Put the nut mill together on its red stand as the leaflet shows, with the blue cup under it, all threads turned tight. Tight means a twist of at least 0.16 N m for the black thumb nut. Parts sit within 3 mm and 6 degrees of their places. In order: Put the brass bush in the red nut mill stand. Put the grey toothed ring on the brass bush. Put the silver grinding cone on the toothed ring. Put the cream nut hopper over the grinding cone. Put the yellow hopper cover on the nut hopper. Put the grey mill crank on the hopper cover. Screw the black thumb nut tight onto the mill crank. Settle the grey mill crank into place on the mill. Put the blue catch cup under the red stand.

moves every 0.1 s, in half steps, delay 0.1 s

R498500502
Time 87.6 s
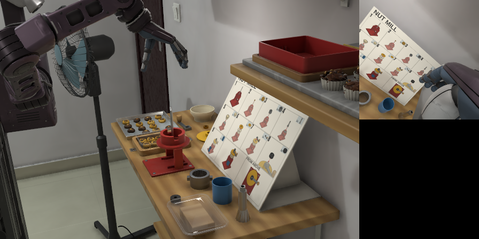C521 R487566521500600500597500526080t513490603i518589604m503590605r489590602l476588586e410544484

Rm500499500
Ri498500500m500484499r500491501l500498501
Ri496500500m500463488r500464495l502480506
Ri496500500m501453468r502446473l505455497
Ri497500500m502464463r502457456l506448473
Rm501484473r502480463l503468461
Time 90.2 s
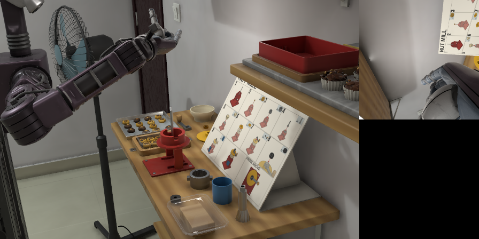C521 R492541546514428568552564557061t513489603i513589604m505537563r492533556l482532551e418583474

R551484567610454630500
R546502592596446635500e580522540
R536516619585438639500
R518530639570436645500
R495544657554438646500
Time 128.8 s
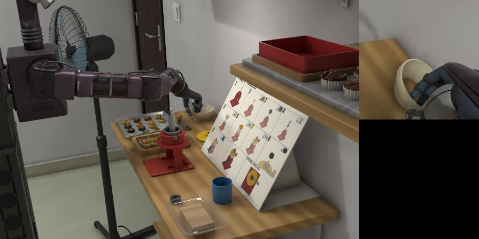C521 R505653673506600504583493556010t513527604i520551605m505549605r492534556l482533550e470600592

Rt500504500i500496500m500495500
Rt500504500i500495500m500495500
Rt500505500i500495500
Rt500499500i500495500m500500499
R498498500t501510497i499496499m499494497
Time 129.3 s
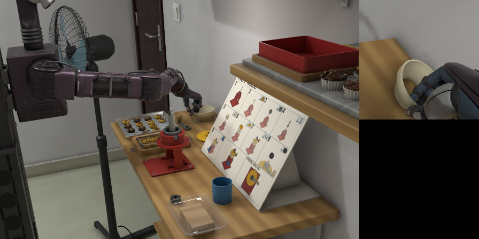C521 R505653673506600504583493556001t513531605i520545606m506544606r492534556l482533550e470600592

R498488500t503528486i497488494m498486492r500500498l501500499
R497476497t507541472i495482489m497479486l501500498
R495468485500498500500r500500497
R491466469500496500500i494482489m497478485l501500498
R485456438502492500500t506537475i495481489r500500498l500500498
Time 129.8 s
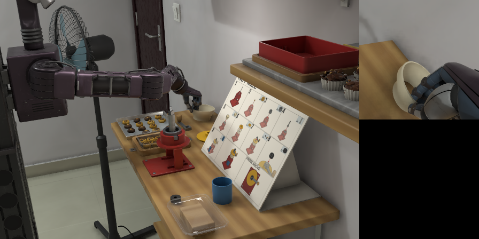C521 R505650671506600504582493556000t513534604i520544605m506543605r492534554l482533548e471598590

R476444409502486498500t506538473i495479487m497477483r500500498e519464389
R473436393503484497500t506541469i494477486m497475481r500500498l500500498e512458375
R472436389502484498500r500500498e500462375
R473438391502484498500r500500498l500501498e488466378
R473438393502484498500r500500498e478464378
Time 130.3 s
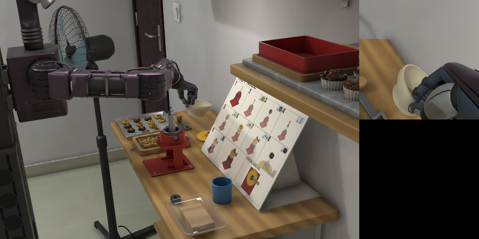C521 R500636649508599507576490565000t513535603i519544605m505543606r492533550l482533545e474590563

R473438393502484500500
R473436391502484500500
R473436393502484498500m497475481r500501499l500501499
R473438393502484498500
R473436393502484500500
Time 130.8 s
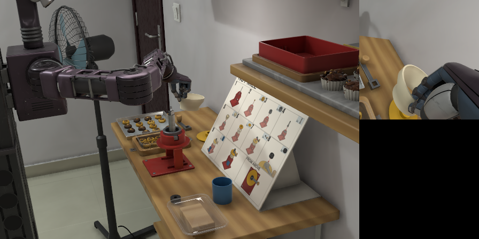C521 R493619619509599511565486575000t513535603i519544605m505543606r492534548l482535544e461581527

R474436391502484500500
R475436393503484497500r499501499
R473438393503482497500
R473444393502482498500
R476452397502484500500
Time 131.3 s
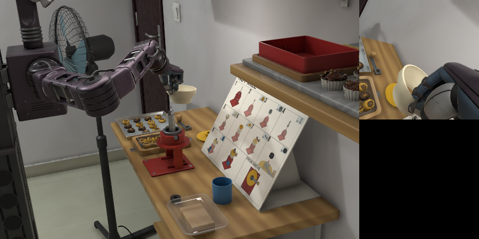C521 R487603591509599514553483583000t513535603i519544605m505543606r491535547l482535543e440580506

R480468406502486500500
R482484418502488500500
R487500441502492500500e452518478
R490512465500494500500
R497528484
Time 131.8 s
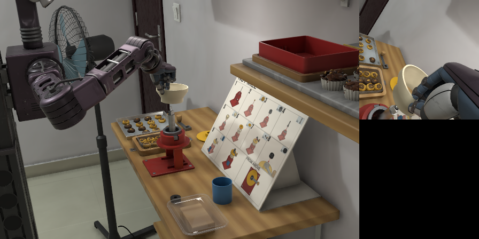C521 R482599570509598517544480588000t514535603i519544605m505543606r491535547l482535543e426584498

R499540494t505540469r500501499
R498562498500500500500
R498574500
R500570502
R500556502
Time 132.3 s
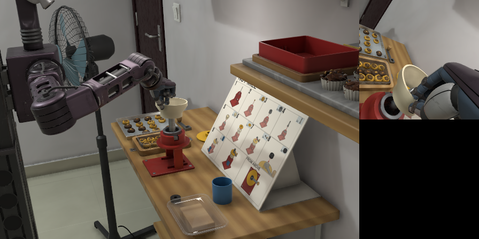C521 R482613569508598517543481588000t513535603i519544605m505543606r491536547l482535543e421585497

R500532502
R498514502
hold
hold
hold
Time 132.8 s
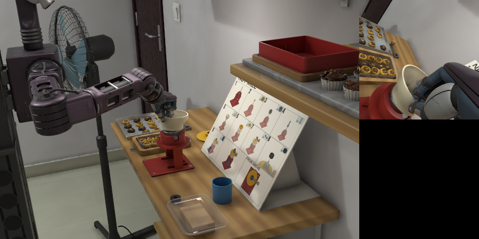C521 R482619569508598517543481588000t513535603i519544605m505543606r491536547l482535543e421585496

R497502505509500492500
R493506506515500484500t505540471m497474480
R493506504514500487500
R497502503
hold
